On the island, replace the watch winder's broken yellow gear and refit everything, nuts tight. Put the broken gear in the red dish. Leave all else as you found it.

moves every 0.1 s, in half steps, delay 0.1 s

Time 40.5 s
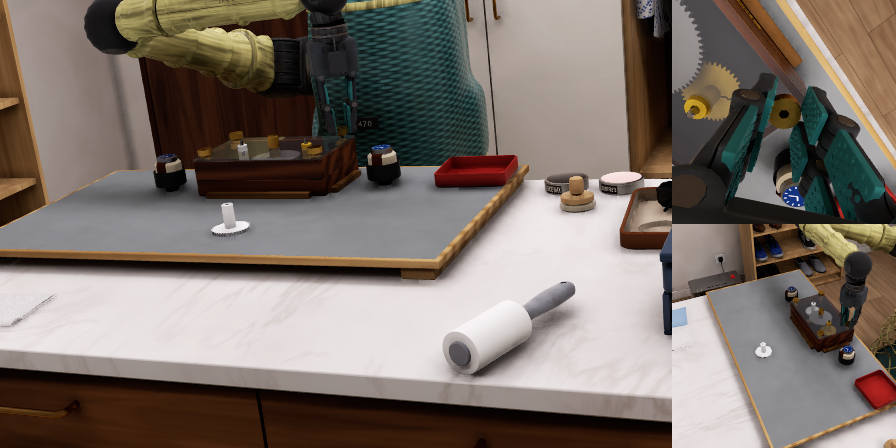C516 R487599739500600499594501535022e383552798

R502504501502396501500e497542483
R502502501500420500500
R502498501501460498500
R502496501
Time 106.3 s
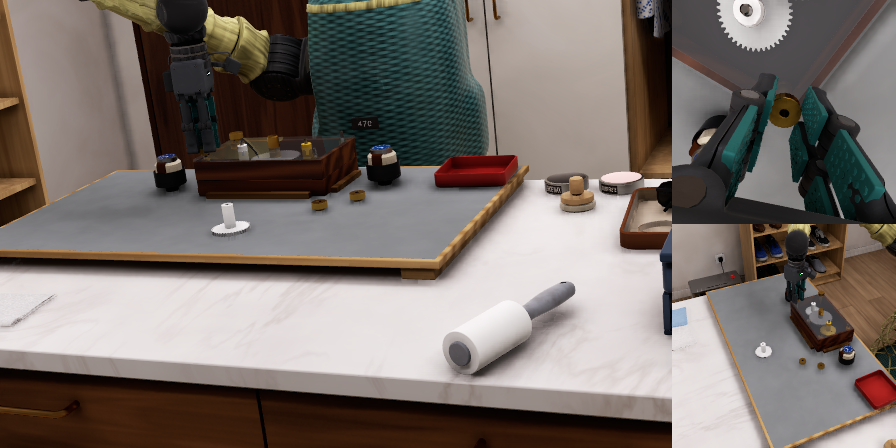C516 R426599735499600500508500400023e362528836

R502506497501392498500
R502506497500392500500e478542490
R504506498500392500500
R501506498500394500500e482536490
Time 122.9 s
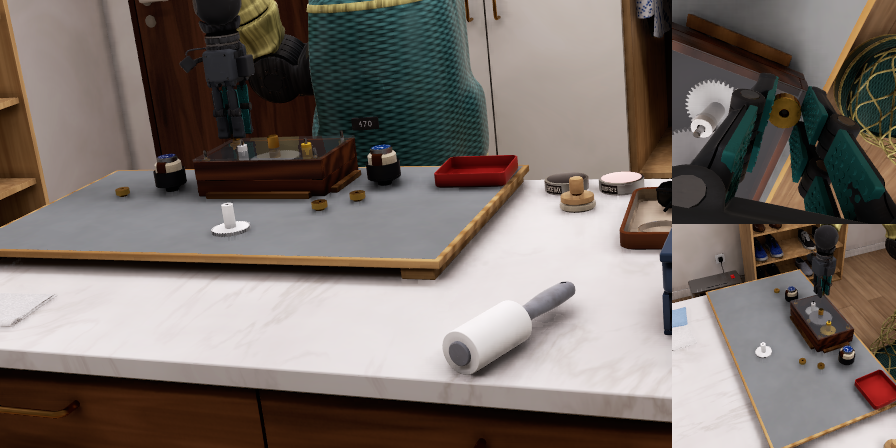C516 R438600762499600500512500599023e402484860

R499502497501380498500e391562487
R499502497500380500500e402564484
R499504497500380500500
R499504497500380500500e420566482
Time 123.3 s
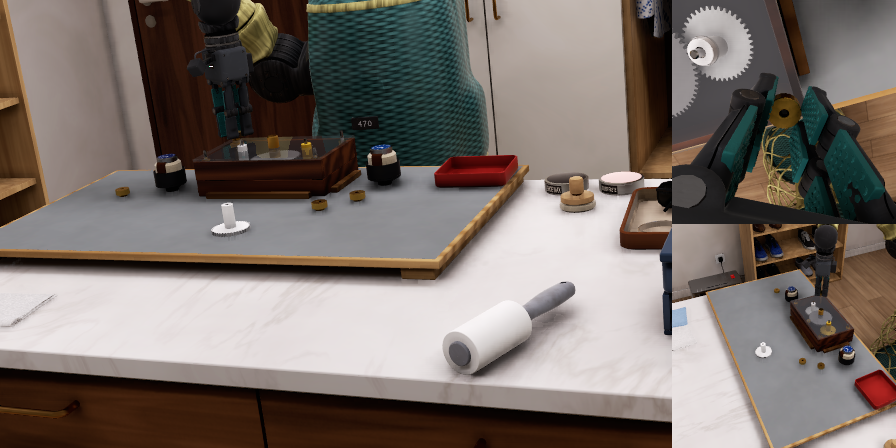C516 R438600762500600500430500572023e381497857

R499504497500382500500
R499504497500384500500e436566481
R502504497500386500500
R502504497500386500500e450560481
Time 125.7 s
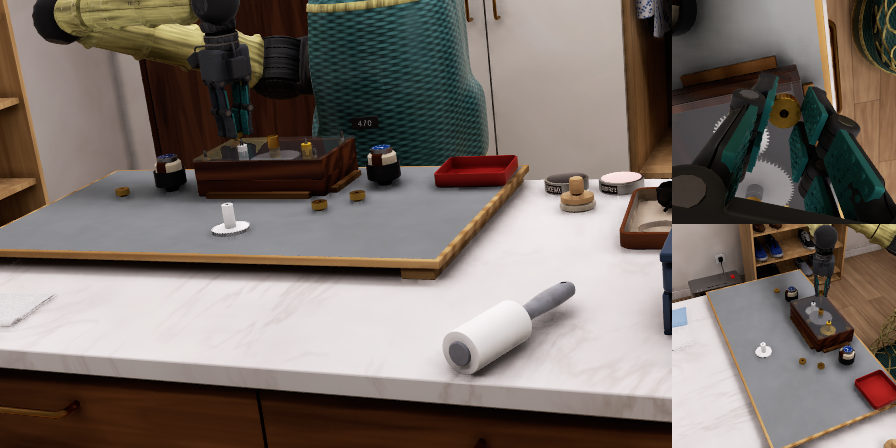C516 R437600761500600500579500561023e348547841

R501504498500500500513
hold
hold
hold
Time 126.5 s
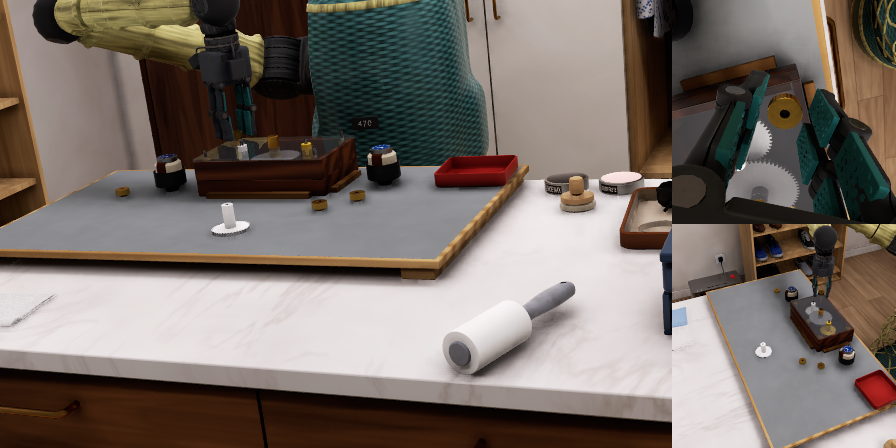C516 R438600761500600500591500542036e348545841

R502498501500600500500e507474512
R502498501498602499500
R500500500500606500500e511470512
R500500500500606500500
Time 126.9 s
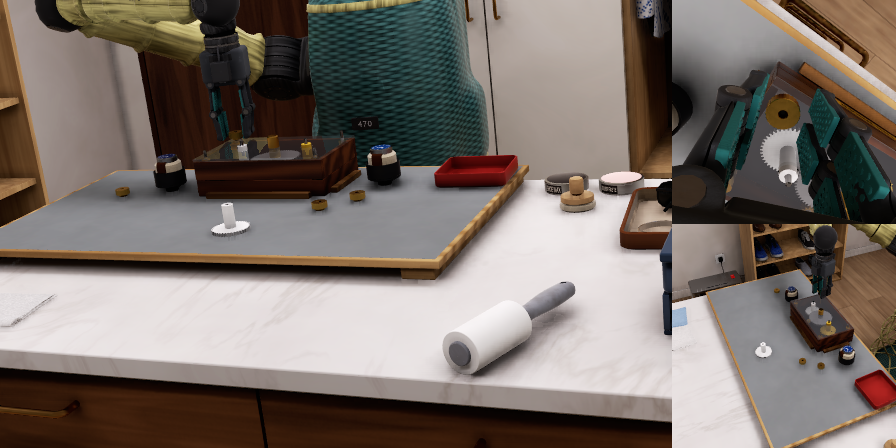C516 R438600761500600500594500466036e351538844

R501500498500606500500e514466512
R502498501500608500500
R502498501500608500500e517464511
R502498501500606500500
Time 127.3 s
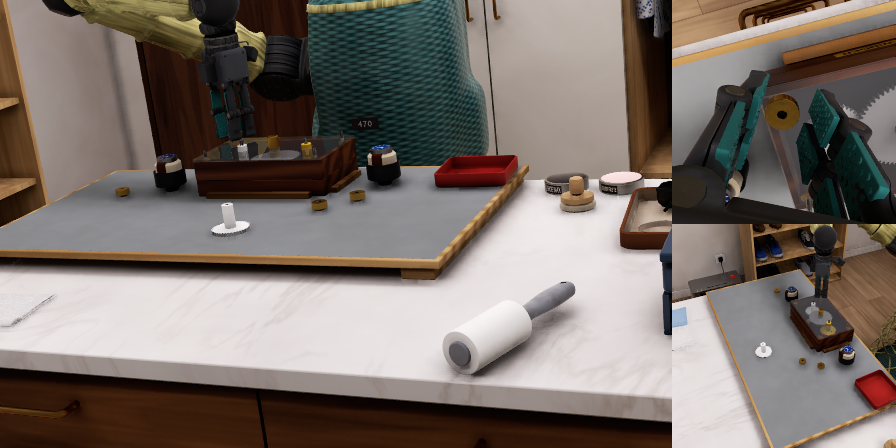C516 R438600761500600500539500408036e354530847

R500500500500606500500e520464513
R500498500500606500500
R500498500500606500500e524460514
R502498501500606500500
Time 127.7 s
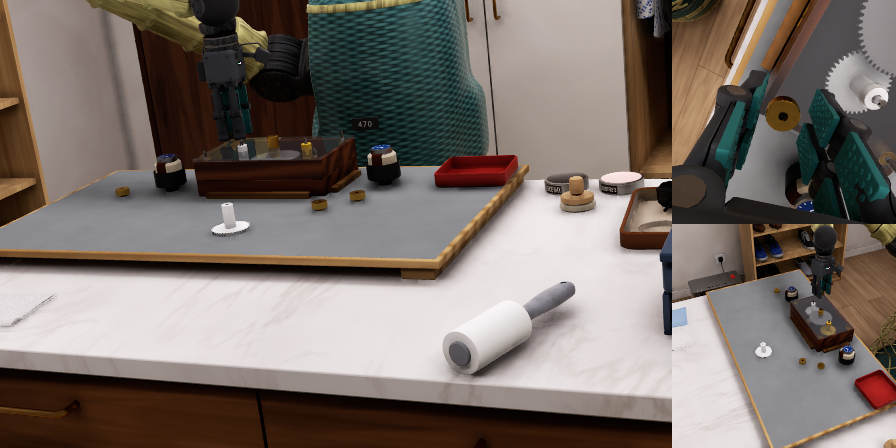C516 R438600761500600500460500408036e359522850

R500500500500606500500e530456513
R501498498500608500500e533454512
R500500500500612500500e539450514
R502500501499612502500e545448516
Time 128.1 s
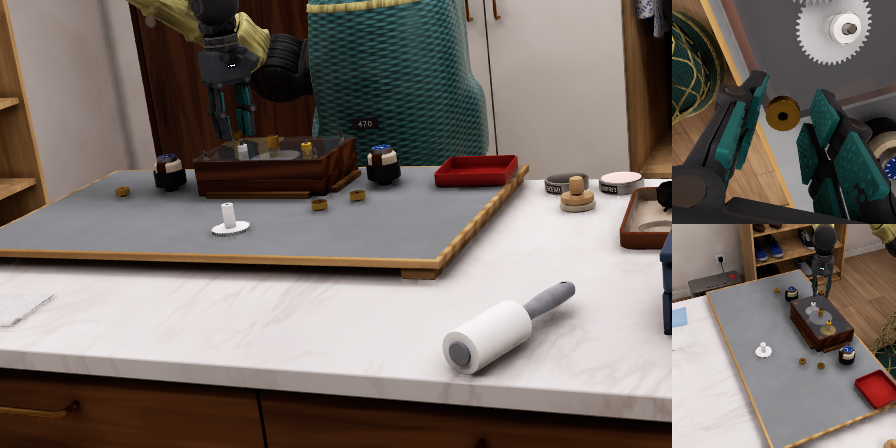C516 R438600761501600500405501468036e367511853

R502498501500612500500
R501498498500614500500e556442516
R500498500500616500500
R502498501500616500500e571440516
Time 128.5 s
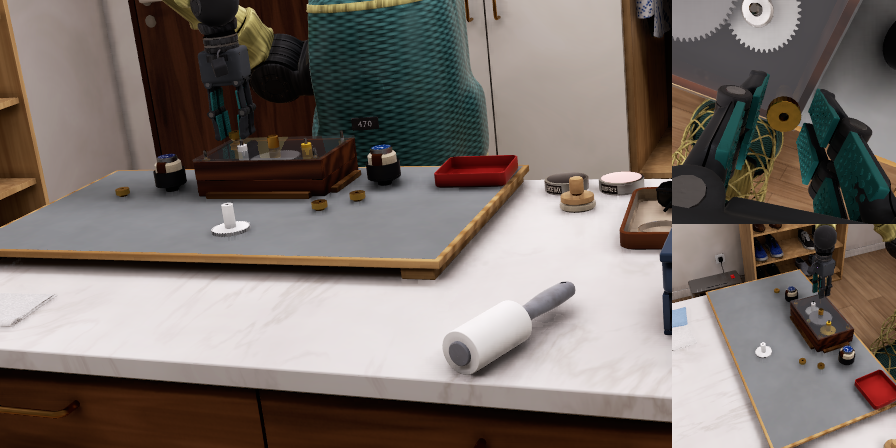C516 R438601761500600500414500552036e379499856

R502498501500616500500
R500498500500616500500e588442513
R501498498499618502500e591446511
R500498500499618502500
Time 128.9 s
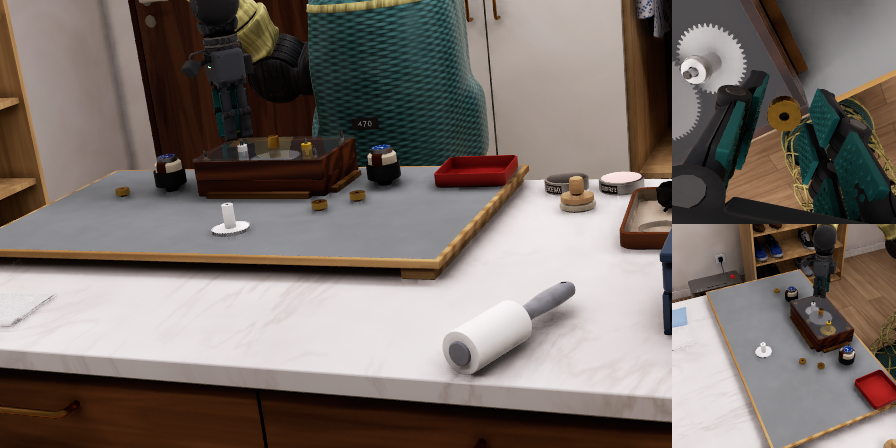C516 R438600761500600500487500599036e398486859

R502498501498616499500e608450508
R502498501498616499500e608458505
R500500500500602500476
R500500500500556500500
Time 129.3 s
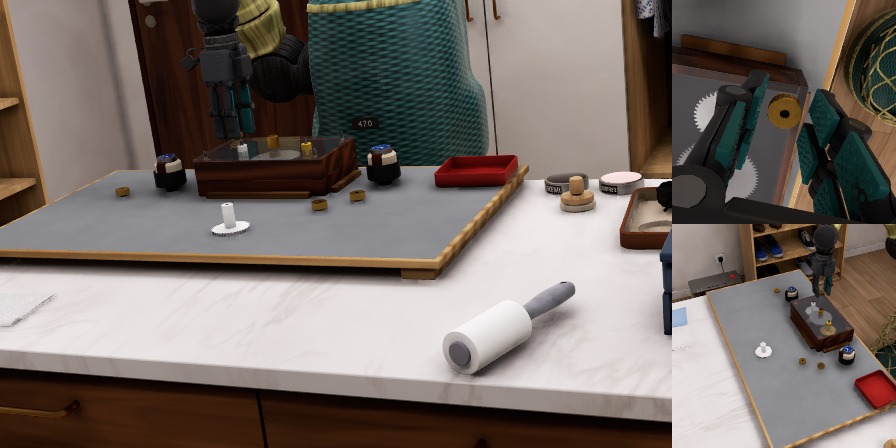C516 R438600761500600500569500573036e422477860

R500498500499516502500
hold
R500498500500484500500e477506502
R500500500500438500500
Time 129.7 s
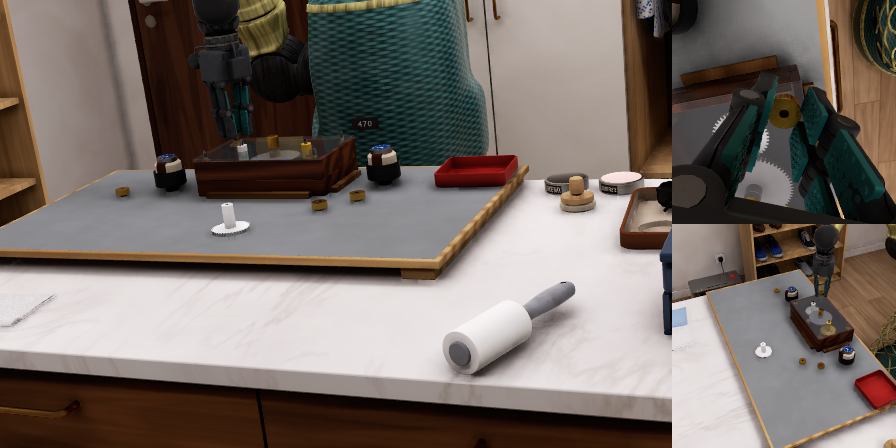C516 R438600761500600500579500562023e423476861

R500500500502398501500e395534499
R500500500502384501500
R500500500501380498500e381552494
R500500500501382498500e383558491
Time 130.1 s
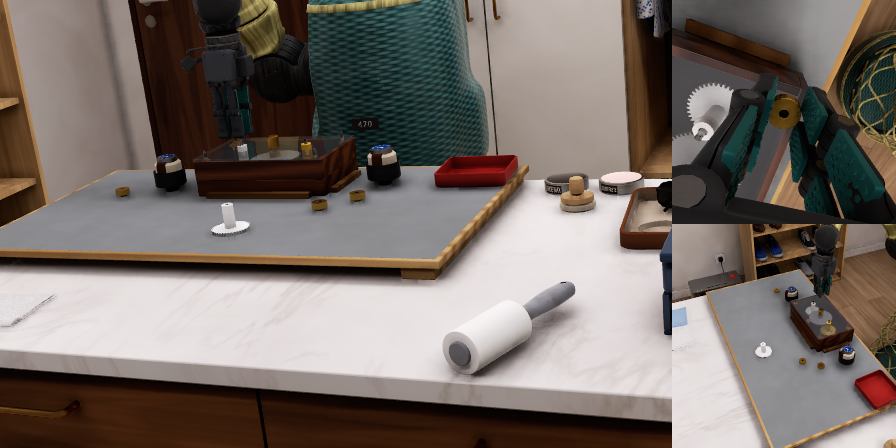C516 R438600762499600500516500599023e401485860

R499500497501382498500
R501500498501382498500e405564484
R501502498500382500500e410568483
R501502498500382500500
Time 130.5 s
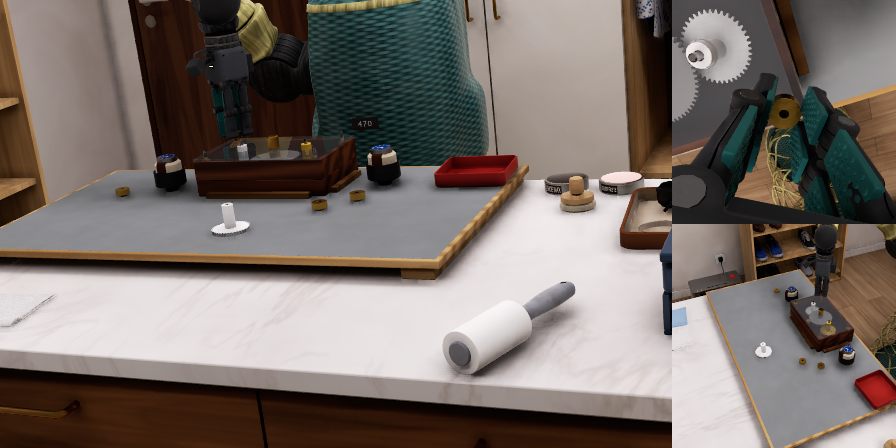C516 R438600762500600500433500574023e380498857

R501502498500382500500e433564481
R501502498502384501500
R501502498503388499500e446560480
R502502497500388500500
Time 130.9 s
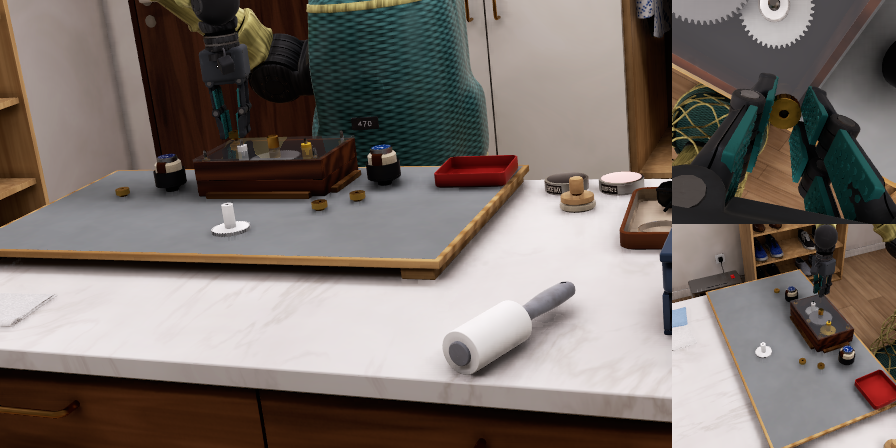C516 R438600762499600500400499495023e367510853

R502502497500388500500e456556483
R502502497500388500500
R502502497501392498500e467550485
R504502498501394498500
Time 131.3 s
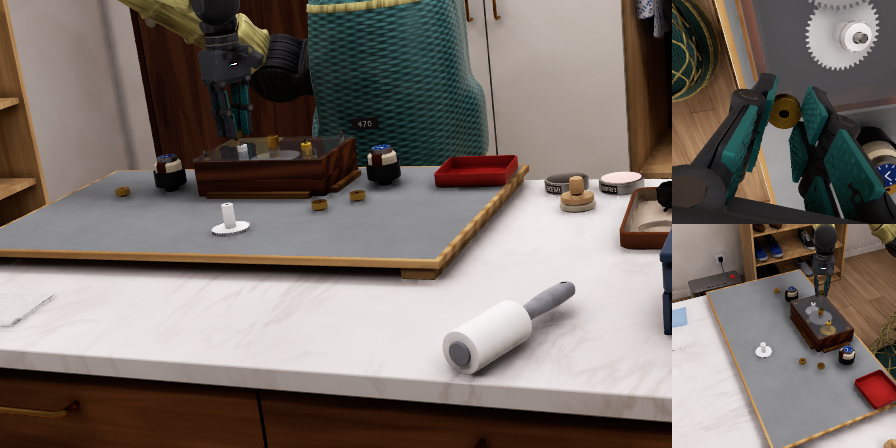C516 R437600762499600500437500422023e359521850

R503502499501392498500e471546485
R503502499500392500500
R503502499500392500500e477544484
R503502499501392498500
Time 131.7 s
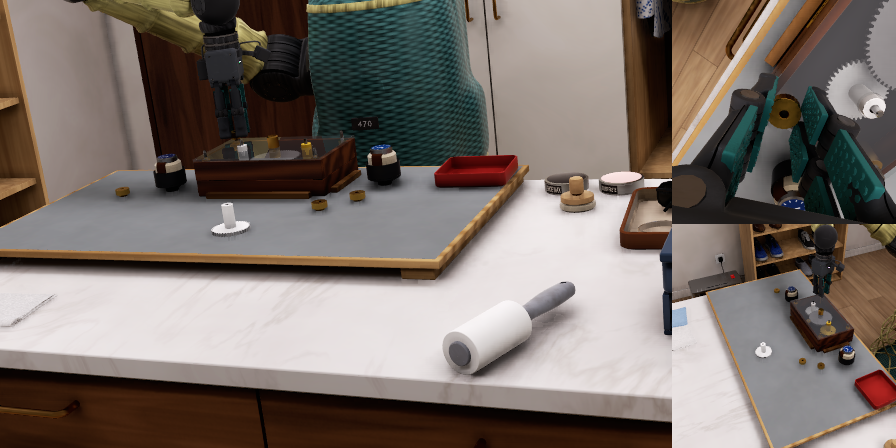C516 R437600761499600500514500401023e354530847

R503502499501394498500e481540485
R503502499500394500500
R503502499500394500500e485538487
R503502499500396500500
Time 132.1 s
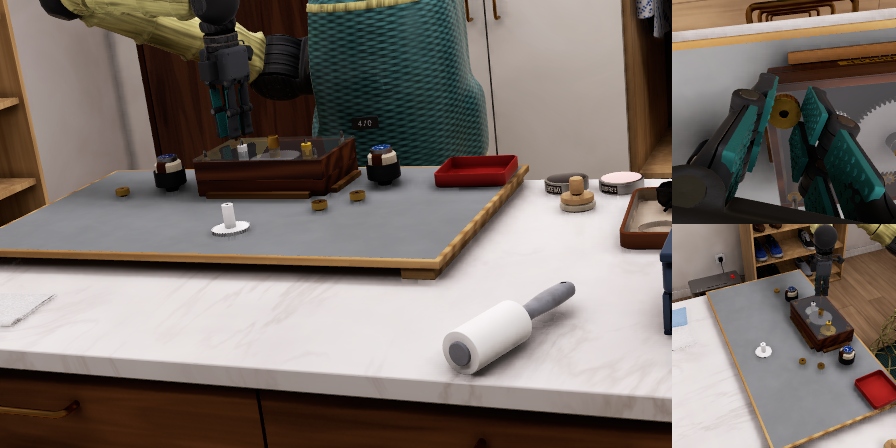C516 R437600761500600499581500442023e350538844

R503502499500398500500
R503502499502398501500e490532486
R503502499502398501500
R503502499500398500500e492532487
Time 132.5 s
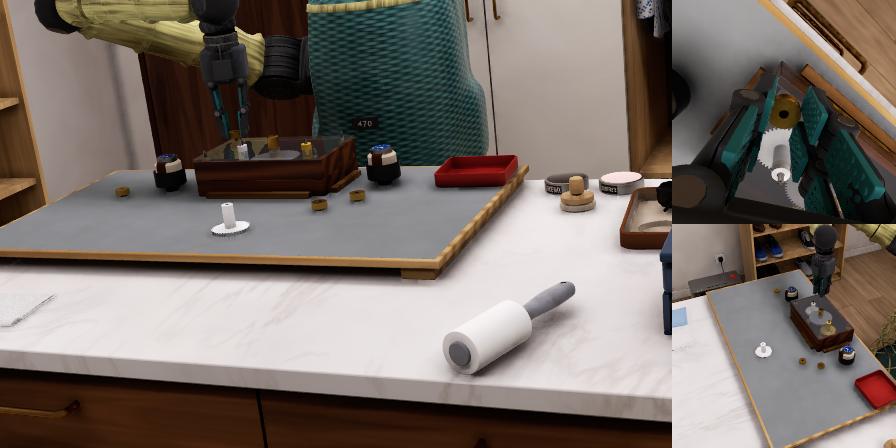C516 R437600761500600500599500516023e349545842

R503502499500412500500
R503502499500452500500
hold
hold
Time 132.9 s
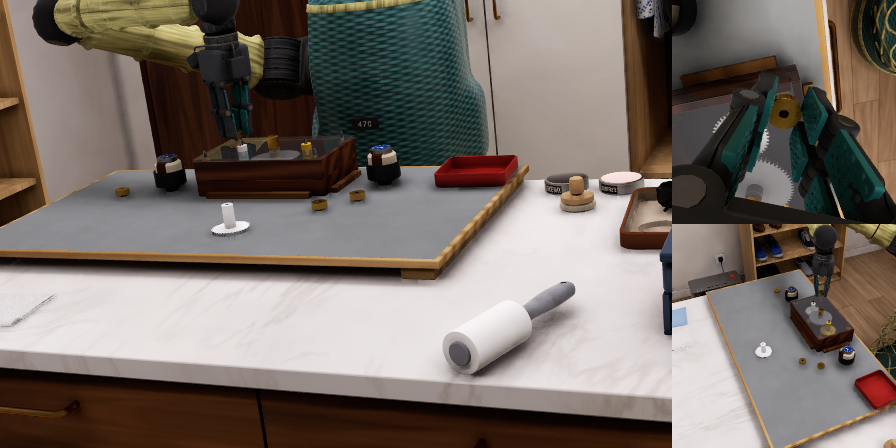C516 R437599761500600500579500562023e348548841

R501502498500500500513
hold
hold
R502500501
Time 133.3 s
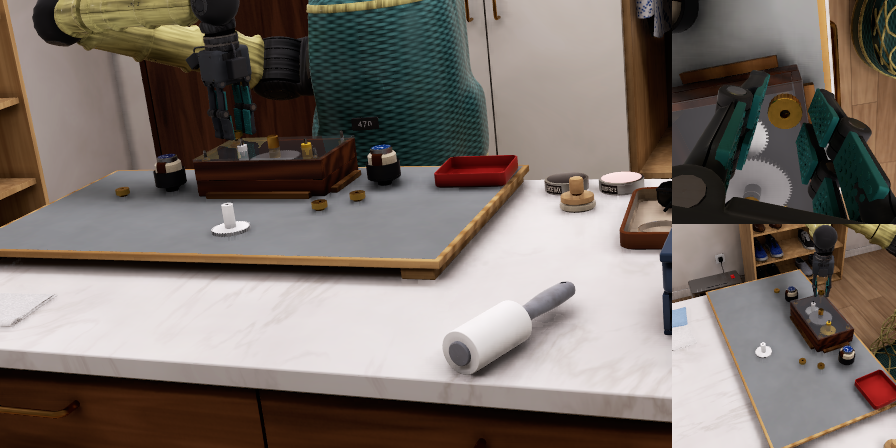C516 R437600761500600500579500562036e348548840

R502500501500504500500
R502500501500536500500
R502500501500576500500e504482508
R502498501500596500500
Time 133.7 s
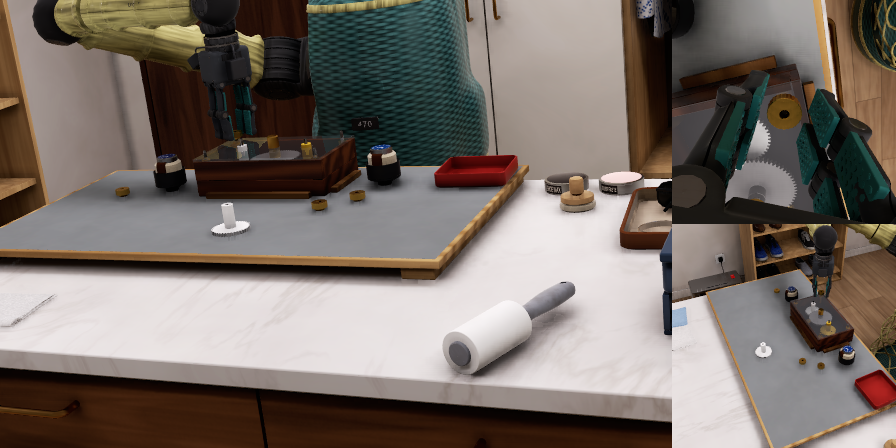C516 R438600761500600500589500545036e348546841

R500498500500602500500e508474510
R500498500500602500500
R500500500500602500500e509470511
R503500499500602500500
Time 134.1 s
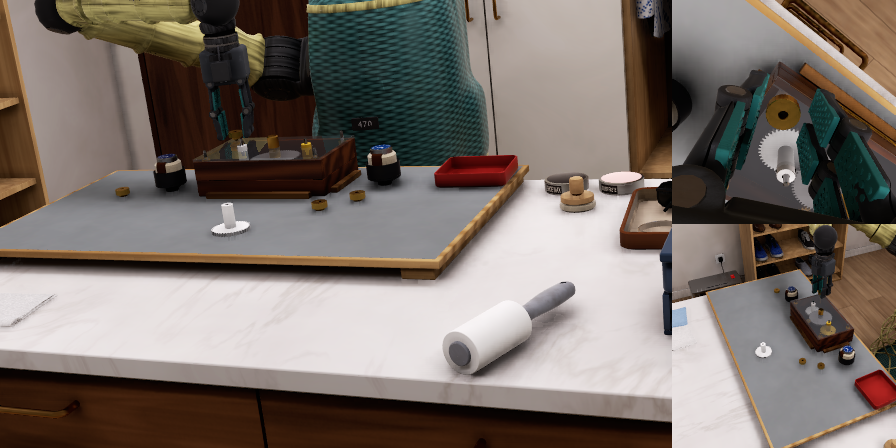C516 R437600761500600500595500470036e350539844

R503500499500602500500e512468511
R500498500500604500500
R500498500500606500500e515466513
R502498501499608502500
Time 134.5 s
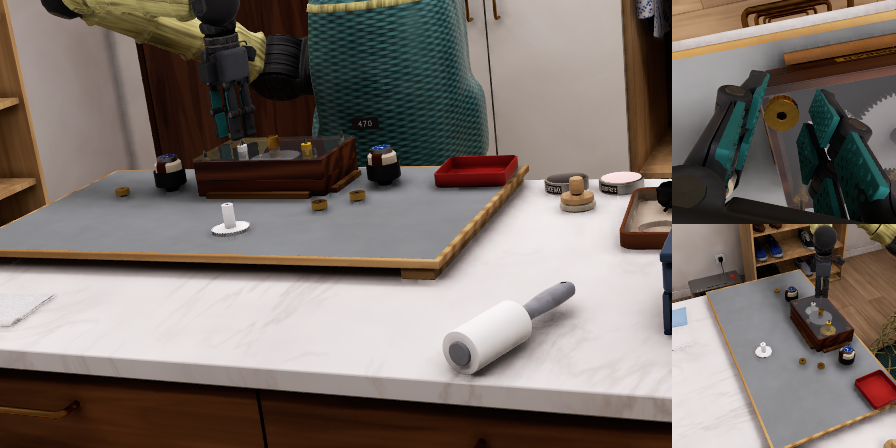C516 R438600761500600500545500411036e353532846

R502500501499606502500e518464512
R502498501500606500500
R498500499500606500500e522462515
R500498500500606500500
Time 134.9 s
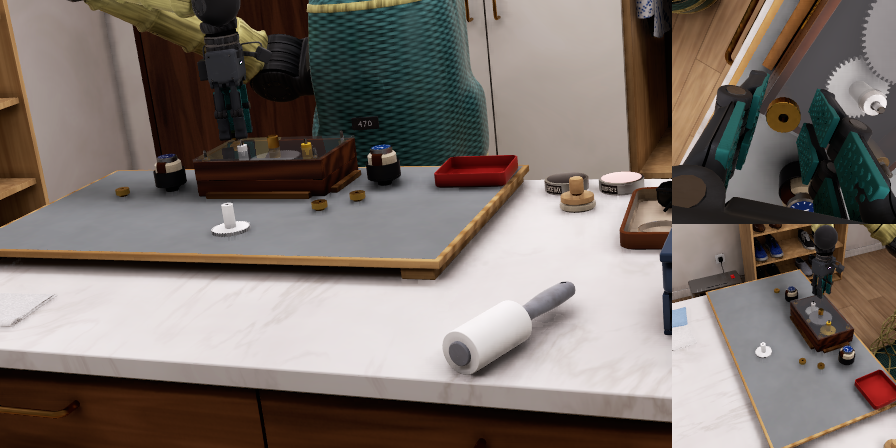C516 R438600761500600500466500406036e358523849

R502498501500608500500e526458515
R502498501498610499500
R500500500500610500500e536450515
R500498500500610500500
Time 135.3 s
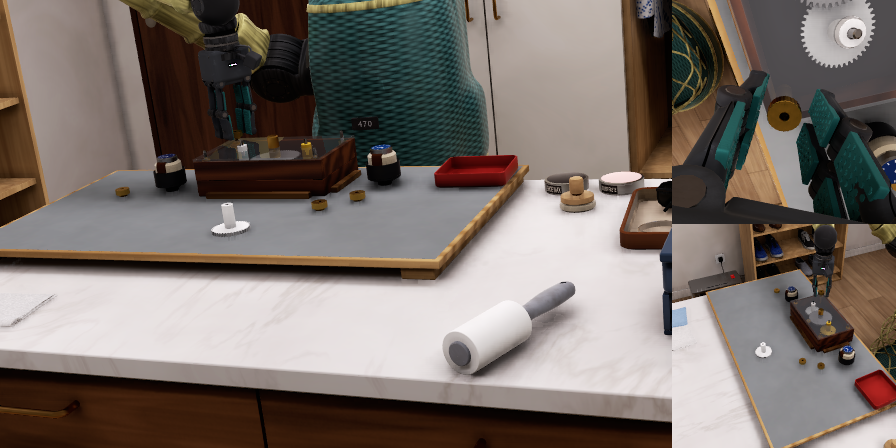C516 R438600761500600500407500462036e365513853

R501498498500612500500e546448514
R502498501500614500500
R500500500500616500500e559444516
R502498501500616500500
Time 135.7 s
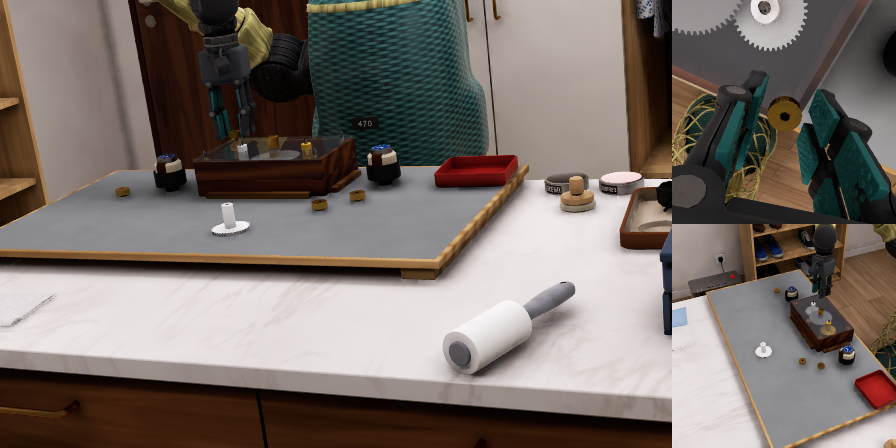C516 R438600761500600500411500546036e377501856

R500498500500616500500e574442516
R500498500499618502500e580442513
R501498498499618502500
R503498499498616499500e597444510
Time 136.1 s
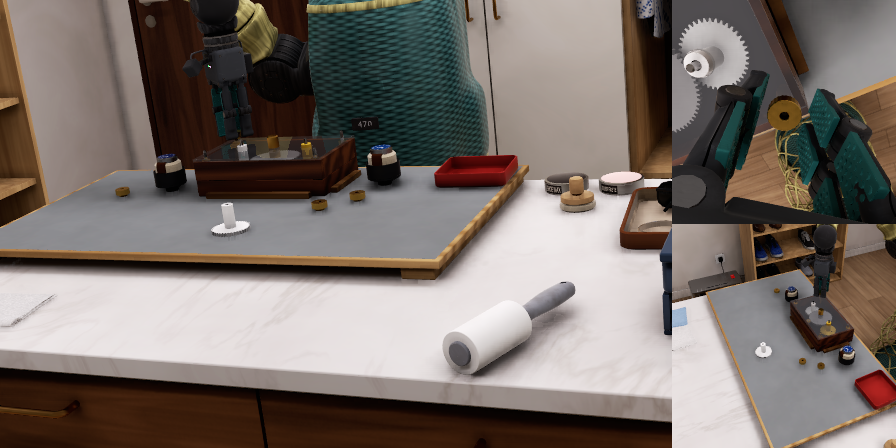C516 R438600761500600500481500598036e395487859

R502498501498616499500e600450509
R499500502500616500500e608456505
R500498500500612500476
R503498499500572500500e574478502
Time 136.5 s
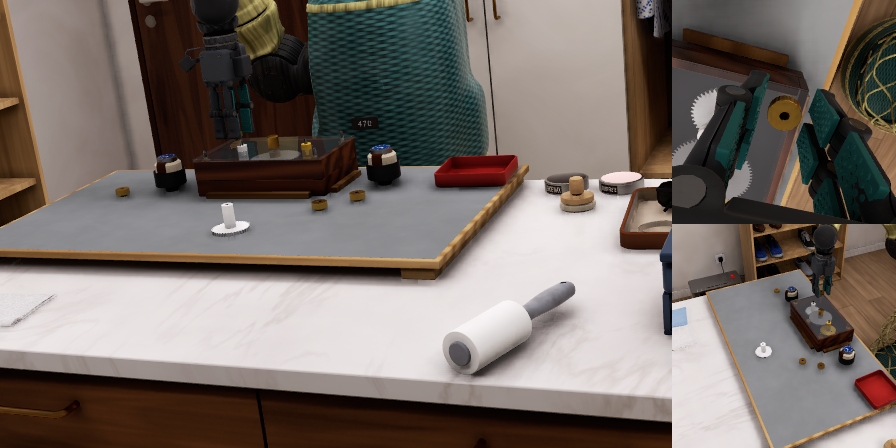C516 R438600761500600500564500577036e419478861

R500498500499526502500
R498500499
R500500500500492500500
R500500500500452500500e447514500
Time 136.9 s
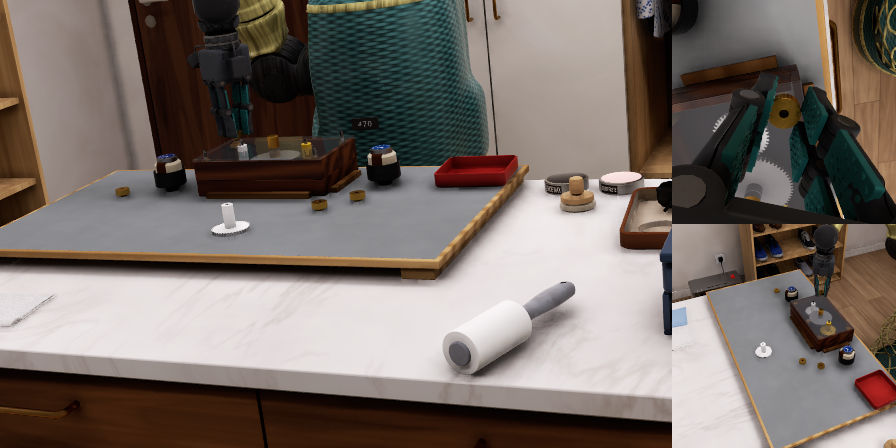C516 R438600761500600500579500561023e422477861

R500500500500408500500e405530498
R500500500500386500500e384544497
R500502500500382500500
R499502497501382498500e389558490
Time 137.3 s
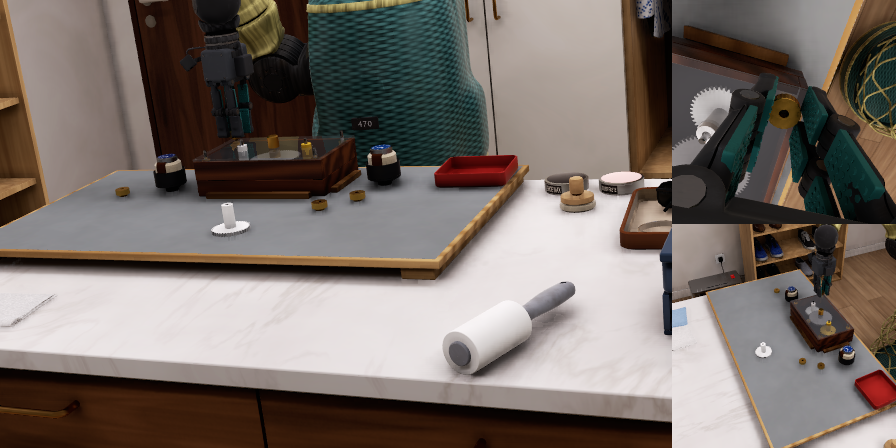C516 R438600762499600500523501597023e401484860

R499502497501382498500e392564485
R499502497501382498500e402564484
R501502498500382500500e413566482
R501502498500380500500
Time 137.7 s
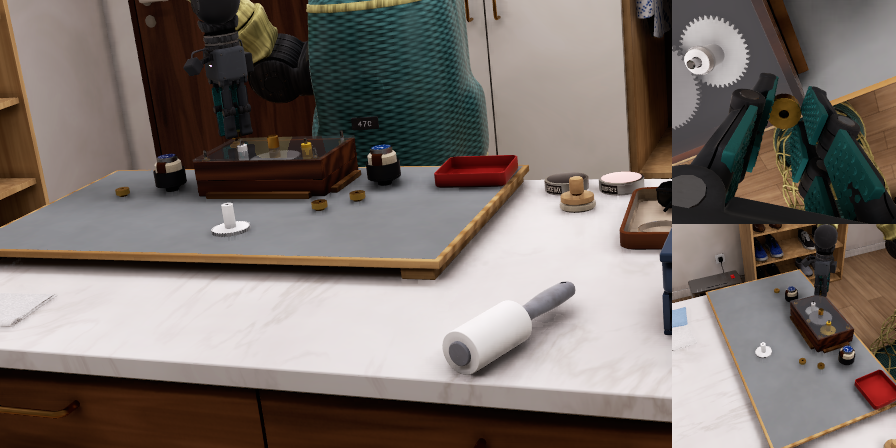C516 R438600762500600500438500579023e380498857

R501502498500382500500e431564480
R501502498500384500500
R501502498500386500500e447560481
R502502497500386500500
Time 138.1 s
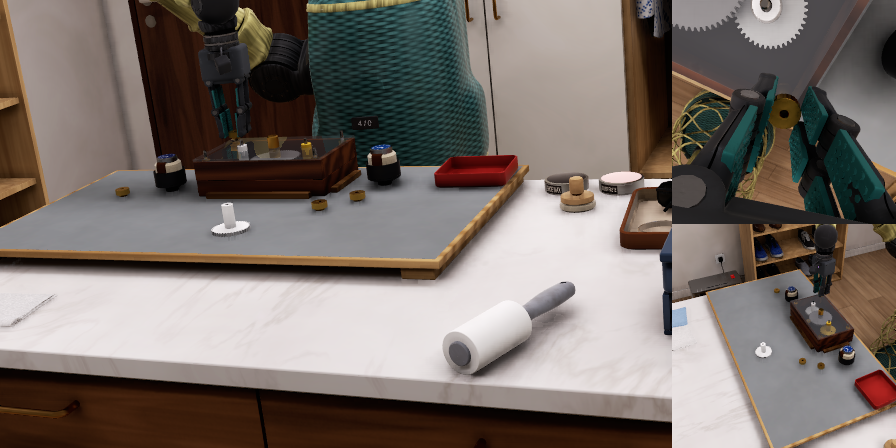C516 R438600762500600500400500502023e367510854

R502502497500388500500e457556481
R502504497500390500500
R502504497500390500500e468550483
R503504499500390500500
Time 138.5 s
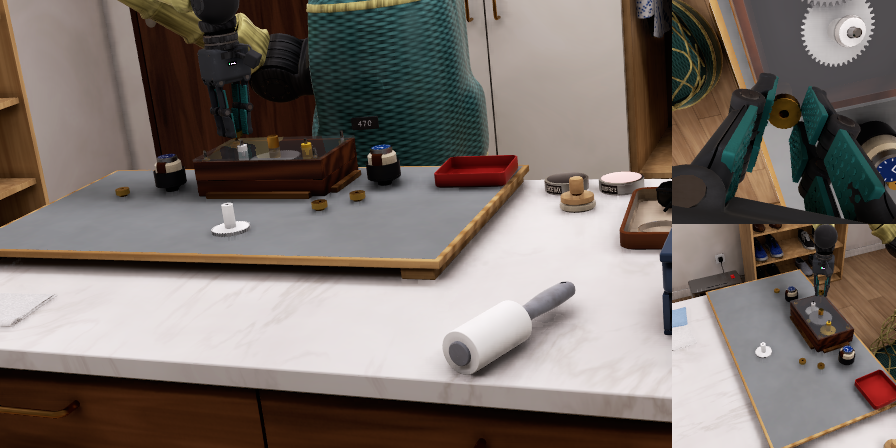C516 R437599762500600500432500426023e359521850

R503504499500394500500e472546484
R503504499500392500500
R503504499501392498500e477544484
R503504499501392498500
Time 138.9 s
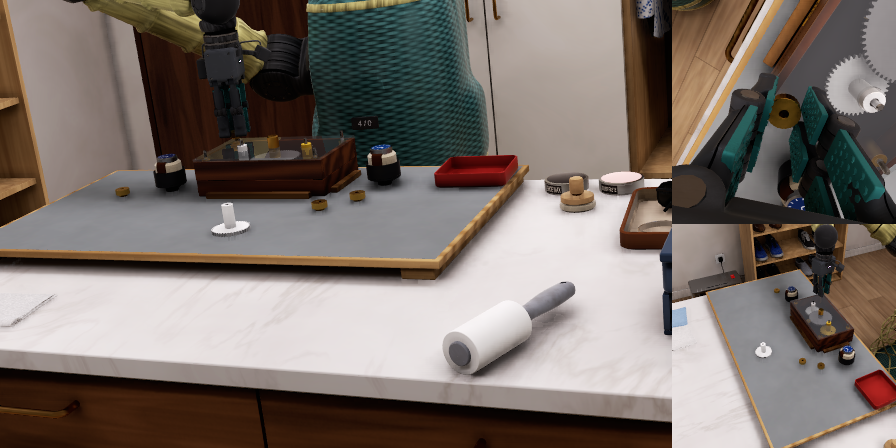C516 R437599761500600500508500400023e354530847

R503504499500392500500e483542486
R503504499500392500500
R503504499500394500500e486538485
R503504499500396500500
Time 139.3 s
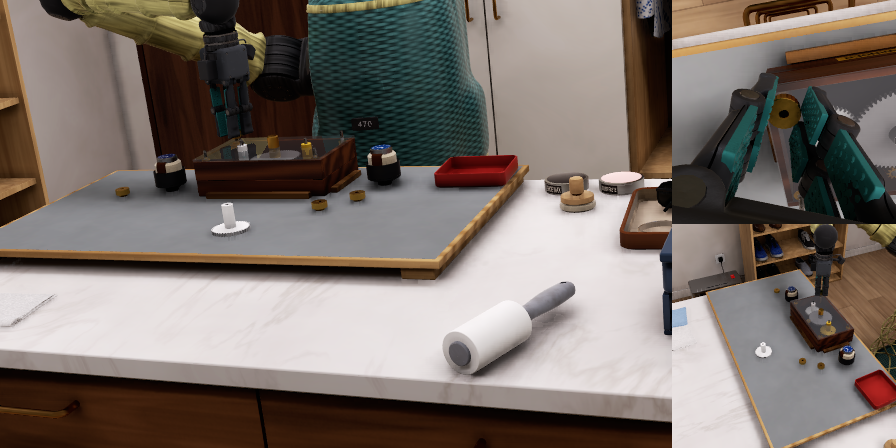C516 R437599761500600499578500437023e351538844

R503504499502396501500e488534485
R503504499502396501500
R503504499500396500500e490534486
R503504499500398500500
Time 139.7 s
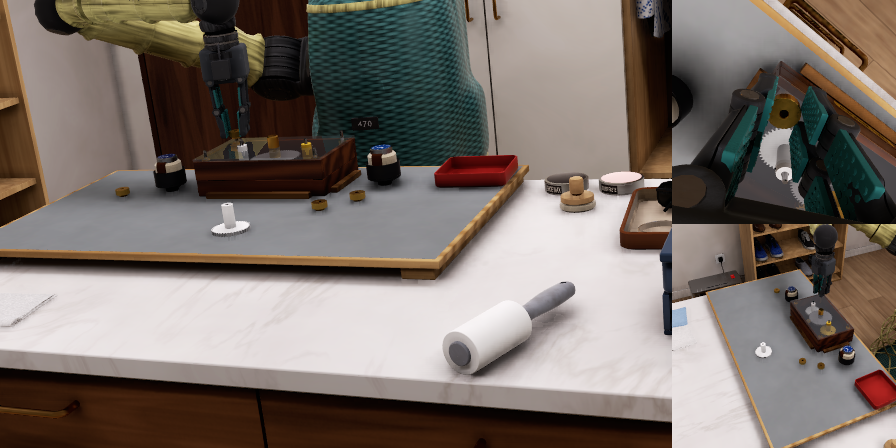C516 R437599761500600500599500510023e348545842

R503502499500404500500
R501498498500440500500e494518494
R501494498
hold
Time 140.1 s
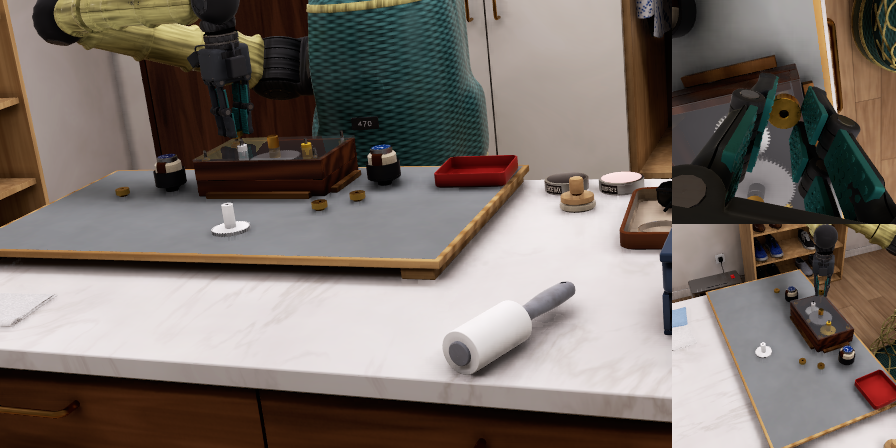C516 R437599761500600500579500561023e347548840

R503496499500500500500
hold
hold
R500488500500526500500
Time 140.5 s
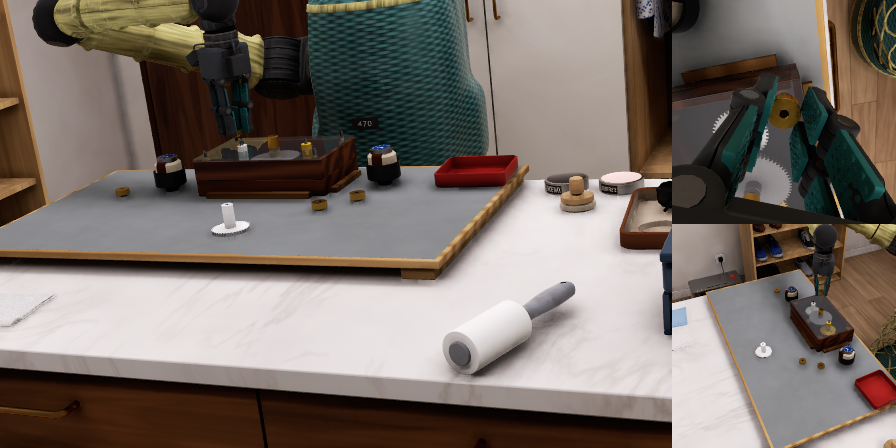C516 R438598761500600500579500561023e348548840

R496478502500554500500
R482478509500578500500e497480527
R464490517499594502500e486486542
R446510524500600500500e475496555
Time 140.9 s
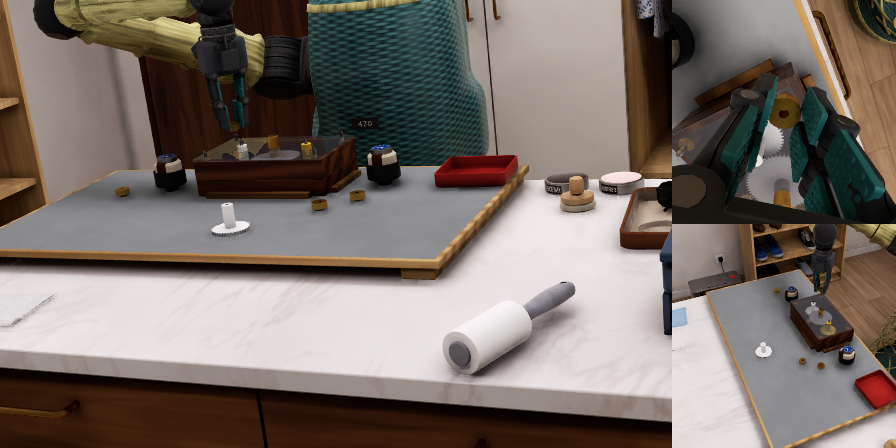C516 R435595763500600500598500520023e347544846

R437526530500602500500e469506564
R438546528500602500500e470516559
R447558522500602500500e475518548
R466568515500602500500e484512530
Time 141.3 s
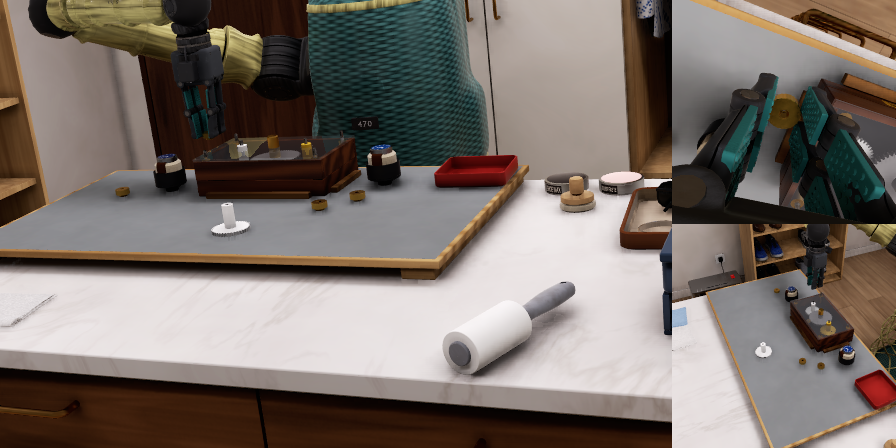C516 R421603768501600500584499445023e340547858

R484570509501598503500e491510510
R495556504502584501500
R500538500500566500500
R502520501500536500500
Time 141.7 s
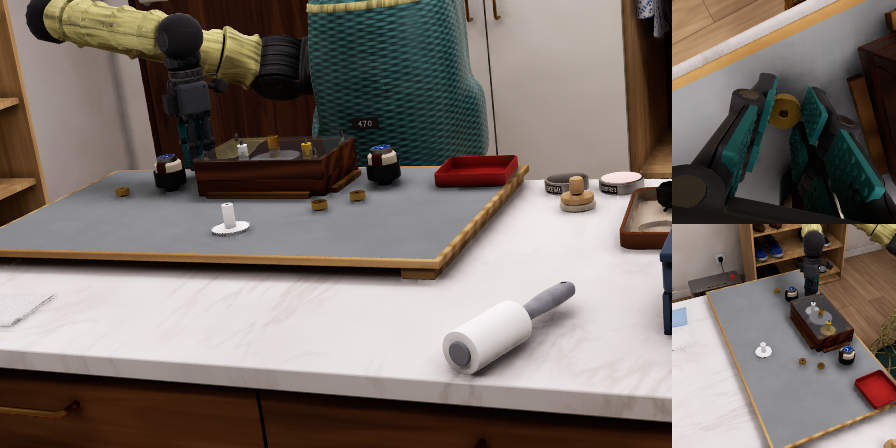C516 R418616770500600500530500405023e339548860

R502510501500512500500
R500508500500502500500
hold
hold
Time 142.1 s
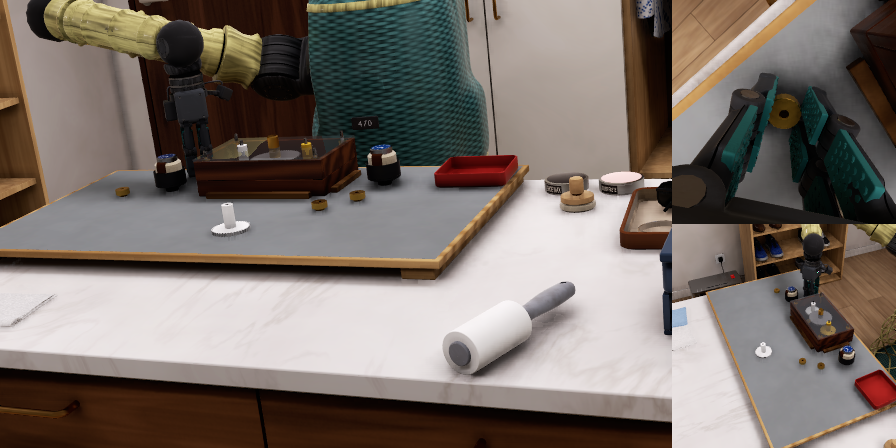C516 R418617770500600500519500402023e339547860

R500508500500498500513
hold
hold
hold
hold
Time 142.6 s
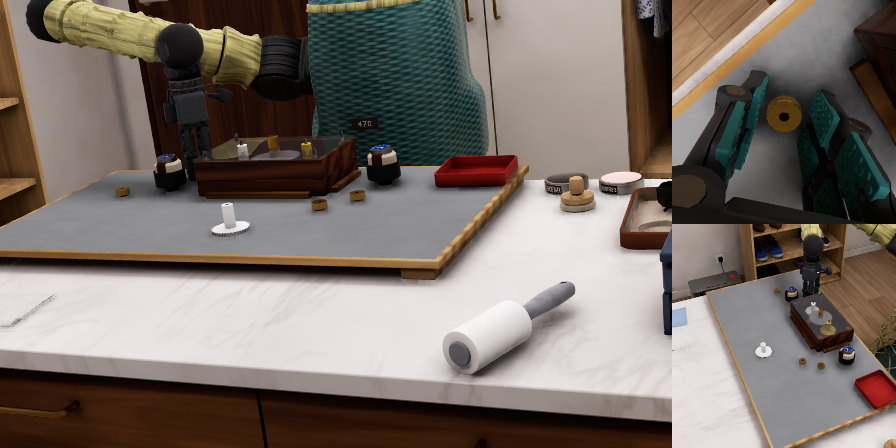C516 R417619770500600500520500402036e339548860

hold
hold
R502480501500522500500
R503456499500546500500e508478506
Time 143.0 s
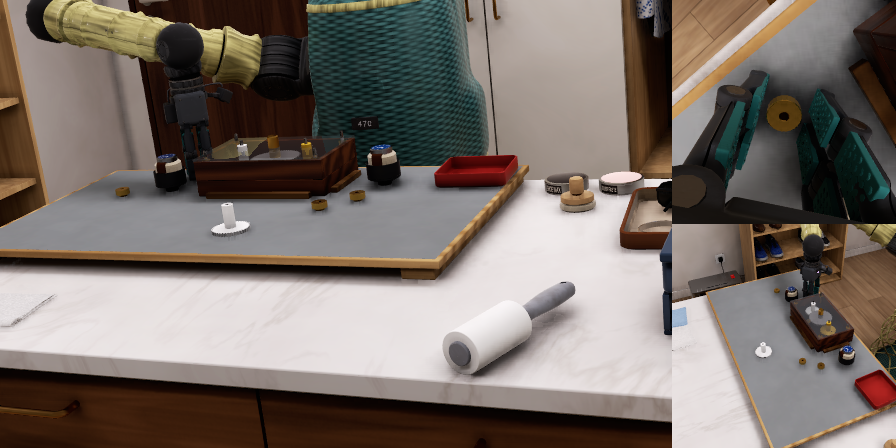C516 R417617770500600500513500401036e339547860

R513430492500566500500e519462501
R522416481500580500500e532444492
R540420466500584500500e547430474
R556432453500584500500e559426455
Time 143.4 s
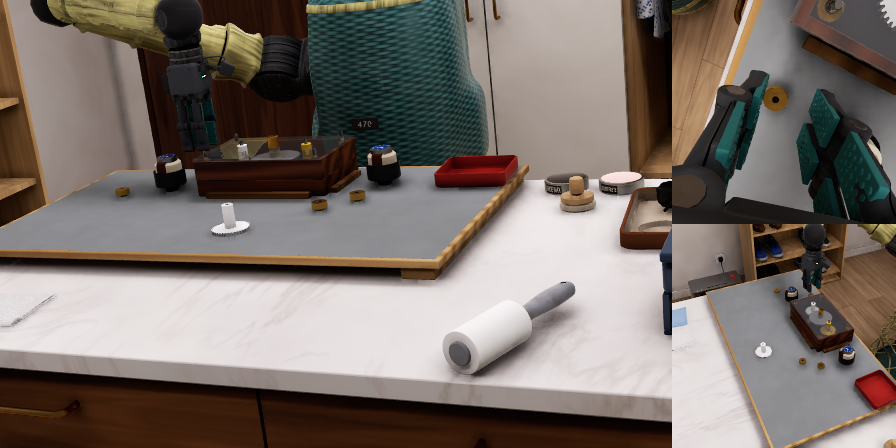C516 R422601766500600500458500409036e346535858

R568450442500586500500e570428443
R573464438500586500500e576432438
R575476435500586500500e582436435
R576484433500586500500e589440437
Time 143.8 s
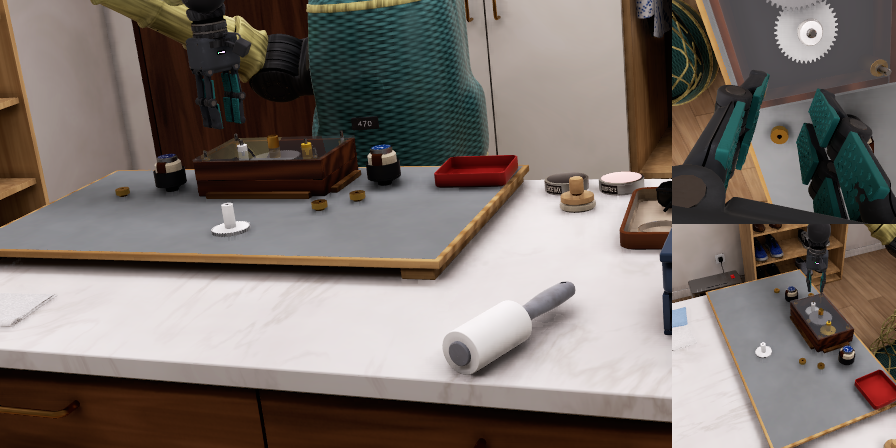C516 R438592753500600500411500454036e363520845

R579494433498584499500e592448439
R575500435497582501500e590454442
R558502450497570501500e575464457
R540502466498554499500e554476474
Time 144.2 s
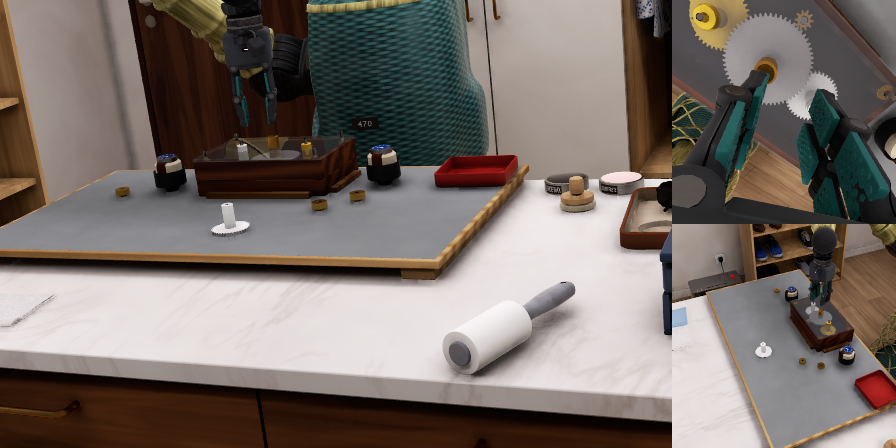C516 R454591739499600500401499513036e383510833

R518502483498530499500
R504500493498510499500
R500500500
hold
